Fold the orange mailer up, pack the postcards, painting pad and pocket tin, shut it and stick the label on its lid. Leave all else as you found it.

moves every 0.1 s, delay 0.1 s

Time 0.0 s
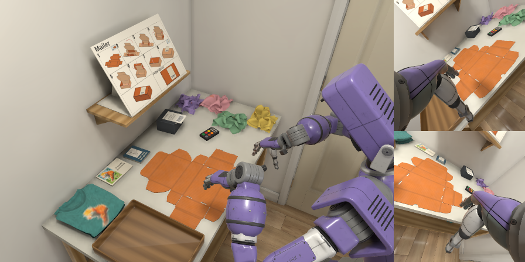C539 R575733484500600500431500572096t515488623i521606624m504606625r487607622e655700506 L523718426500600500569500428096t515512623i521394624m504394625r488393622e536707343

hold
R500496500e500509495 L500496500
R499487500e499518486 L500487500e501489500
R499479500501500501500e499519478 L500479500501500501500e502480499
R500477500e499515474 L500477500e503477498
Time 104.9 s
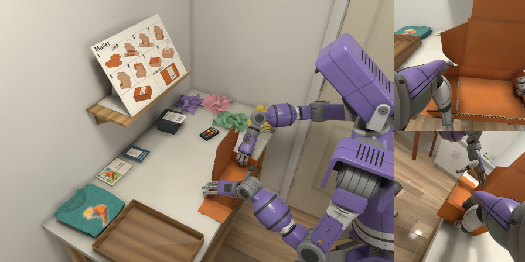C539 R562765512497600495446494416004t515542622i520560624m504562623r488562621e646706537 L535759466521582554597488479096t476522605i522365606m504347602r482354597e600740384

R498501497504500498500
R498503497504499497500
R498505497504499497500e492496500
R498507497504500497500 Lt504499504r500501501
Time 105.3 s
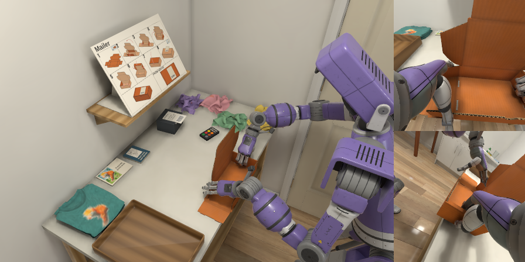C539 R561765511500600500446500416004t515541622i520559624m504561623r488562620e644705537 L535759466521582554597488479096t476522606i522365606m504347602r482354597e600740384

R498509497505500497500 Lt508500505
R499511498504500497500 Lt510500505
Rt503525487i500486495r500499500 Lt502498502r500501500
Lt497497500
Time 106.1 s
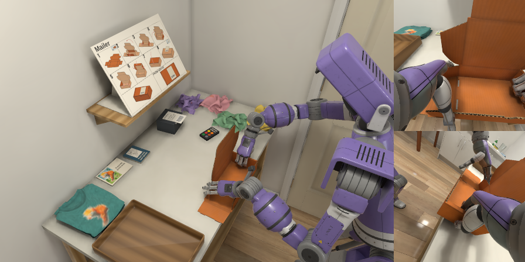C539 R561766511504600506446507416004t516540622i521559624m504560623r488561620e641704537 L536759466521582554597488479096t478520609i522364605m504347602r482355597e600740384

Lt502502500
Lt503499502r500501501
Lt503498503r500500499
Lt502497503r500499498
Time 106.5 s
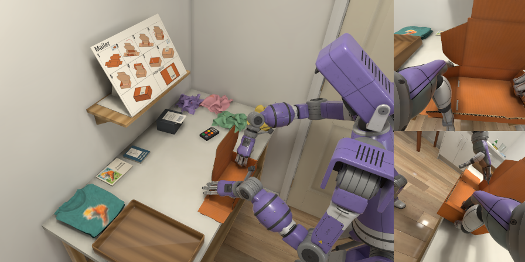C539 R561765511504600506446507416004t516541622i521559624m504561623r488562620e641704537 L535759466521582554597489479096t478521608i522365606m504347602r482355597e600740383

R500505499 L500501501t503499502r500500499
R500510499501500499500 L500502502500501499500t503500501r500500501
R500512499 L500503502500501498500t503502500
Lt501502500r500501501
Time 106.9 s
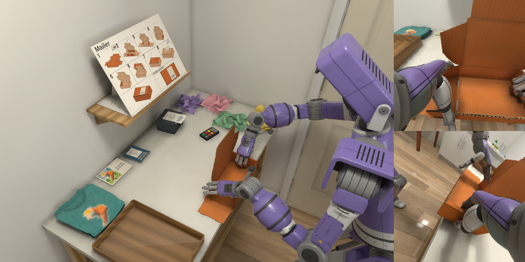C539 R561766511504600507446508416004t516541622i521559624m504561623r488561620e641704537 L535759466522581554597488479096t480521609i521365605m504347602r482354596e600740384

Lt500502499r500501501
hold
Lt500498501r500501501
Lr500502502
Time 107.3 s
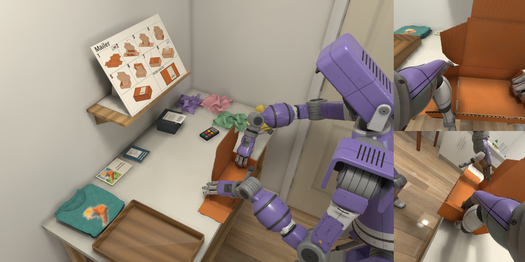C539 R561766511504600507446508416004t516541622i521559624m504561623r488561620e641704537 L535760466522581554597488479096t480523608i522364605m504347602r482354596e599740384

L496497497r500502502
L492491491t500497501r500502502
L488486486t499499499r500500501
L488484484t499500499i499502501r500499499
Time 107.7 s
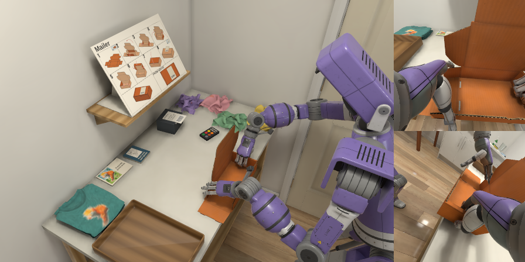C539 R561766511504600507446508416004t516541622i521559624m504561623r488561620e641704537 L534757464523581554597487479096t480519611i522366607m504347602r482357599e598739383

L487486485500504501500t500501500i499502501
L487490487501509502500t501502500r500497496
L487494488501512502500t501501500r500496495
L487495488501514502500
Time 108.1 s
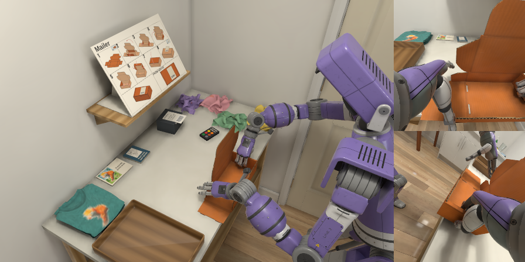C539 R561766511504600507446508416004t516541622i521559624m504561623r488561620e641704537 L529752458525581552595489470096t481520610i521369608m504347602r483356599e593737378

L486496489501515503500r499497496
L486496489502515503500
L490497492502511502500
L495499496r500499498
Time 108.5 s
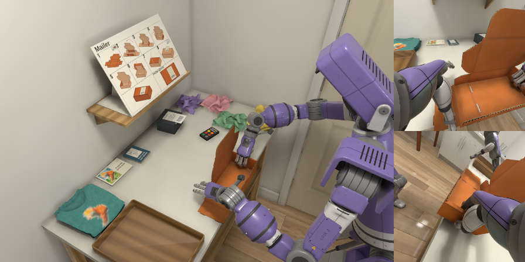C539 R561766511504600507446508416004t516541622i521559624m504561623r488561620e641704537 L524750453533582548587494451096t481520610i520369608m504347602r482353596e584732371

L498501499500501500500
hold
L499501501r500497496
R503508498500498499500
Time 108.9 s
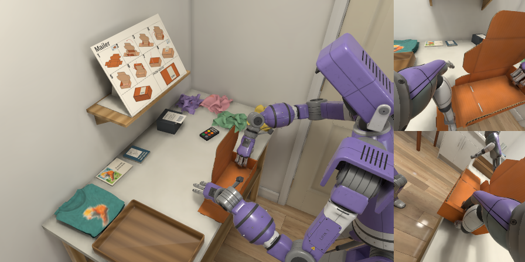C539 R561766511504600507446508416004t516541622i521559624m504561623r488561620e641704537 L524750452533581547586494449096t481520610i520369608m504347602r482355598e583731370

R506504496500496500500
R507503496500496500500 Lr500498498
R505503497
Lr500500499
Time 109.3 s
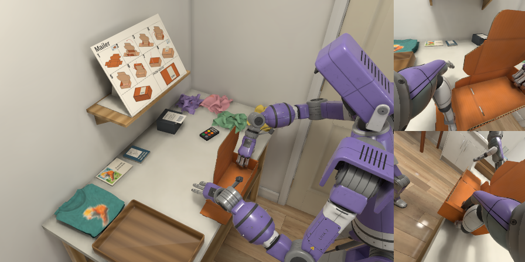C539 R562765510503600507450507414004t515541622i521560624m504561623r488562620e642704537 L524750452534581547586494449096t481520610i520369608m504347602r482352594e583731370

Lr500502502
R500500500500500500500 Lr500503503
hold
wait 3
Rt502513495i499492497m500498499r500499500 Lt526500507i501516510m500534518r505523516
